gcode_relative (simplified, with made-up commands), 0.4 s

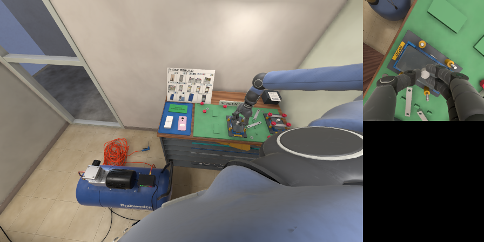R 460 -708 75, 0 0 -100, 100 -6 0, 8, tips 0 -16 175, 15 14 177, -15 16 177. Base. Head -28 52. Camera 120 -47 879, 54 -28 -79, -47 -88 0

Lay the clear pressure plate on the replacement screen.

G91 G1 X-0.4 Y-0.4 Z-0.5 A0.0 B0.0 C0.0 S21.2
M100 (thumb) 0.0 -24.0 8.1
M100 (index) 0.0 19.5 5.0
M100 (middle) 0.0 21.0 5.7
